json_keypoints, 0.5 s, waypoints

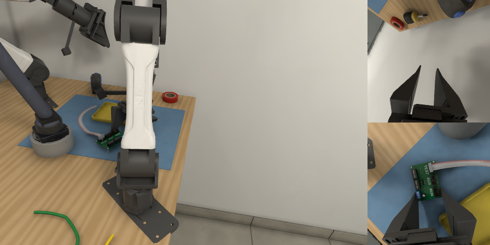R 159 -73 14, -36 -5 -93, -14 99 0, 54. L 307 243 173, 82 -19 -55, 12 98 -17, 36. Camera -154 -595 450, 63 56 -54, 70 -70 10
{"right": {"points": [201.9, -66.9, 126.0, 163.8, -110.1, 14.4, 153.7, -36.6, 14.1]}, "left": {"points": [209.4, 266.1, 239.1, 310.5, 270.4, 168.8, 303.9, 215.7, 178.2]}}

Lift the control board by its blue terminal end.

{"right": {"points": [214.4, -85.9, 168.2, 173.8, -120.7, 55.3, 172.8, -51.3, 55.6]}, "left": {"points": [215.6, 218.1, 259.6, 296.0, 218.5, 166.5, 294.5, 166.2, 180.8]}}
